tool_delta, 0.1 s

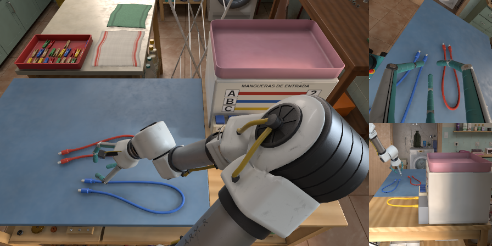R -275 675 337, -70 71 9, 13 0 99, 40, tips 0 -26 200, 23 13 199, -23 13 200. Camera 771, 0 79 61, 100 0 0

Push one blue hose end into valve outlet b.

R511485541507501493501i500500500m500500500
